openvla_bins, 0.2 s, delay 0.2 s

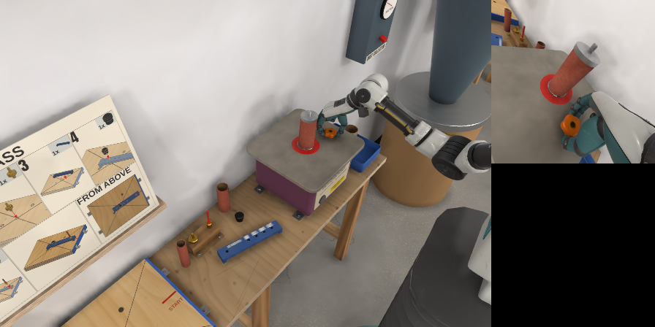R 293 -109 1344, 2 70 72, -96 -18 20, 38, tips 15 20 124, 24 72 126, 6 73 125, -10 40 66, -21 39 60. Base. Camera 1099, -2 -70 -72

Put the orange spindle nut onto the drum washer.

128 128 128 128 128 128 53 129 143 125 127 121 126 128 126 127 128 128 127 128 129 127 128 128 128
